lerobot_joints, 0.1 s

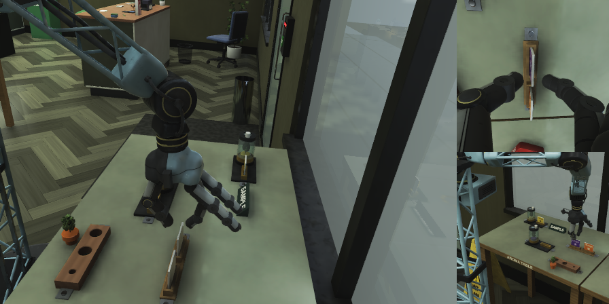R joints 80 83 50 101 -94 45 35, 548 -422 962, 8 -2 -100, 97 -24 9, 27, tips 0 -26 176, 30 124 157, 0 24 178, -30 124 157. Torso joints 866. Camera 521 -1028 1446, 18 87 -46, 98 -16 8
{"j1.pos": 80.1, "j2.pos": 83.3, "j3.pos": 50.0, "j4.pos": 100.9, "j5.pos": -93.9, "j6.pos": 45.4, "j7.pos": 34.7, "grip.pos": 17, "thumb_x.pos": 0.0, "thumb_y.pos": -25.9, "thumb_z.pos": 176.0, "index_x.pos": 30.3, "index_y.pos": 124.4, "index_z.pos": 157.2, "middle_x.pos": 0.0, "middle_y.pos": 23.9, "middle_z.pos": 177.8, "ring_x.pos": -30.3, "ring_y.pos": 124.2, "ring_z.pos": 157.2, "t1.pos": 866.2}

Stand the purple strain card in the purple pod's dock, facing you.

{"j1.pos": 79.8, "j2.pos": 83.7, "j3.pos": 49.6, "j4.pos": 100.4, "j5.pos": -94.3, "j6.pos": 45.1, "j7.pos": 35.0, "grip.pos": 14, "thumb_x.pos": 0.0, "thumb_y.pos": -22.0, "thumb_z.pos": 176.0, "index_x.pos": 30.3, "index_y.pos": 124.5, "index_z.pos": 157.4, "middle_x.pos": 0.0, "middle_y.pos": 20.9, "middle_z.pos": 177.8, "ring_x.pos": -30.3, "ring_y.pos": 124.7, "ring_z.pos": 157.1, "t1.pos": 866.1}
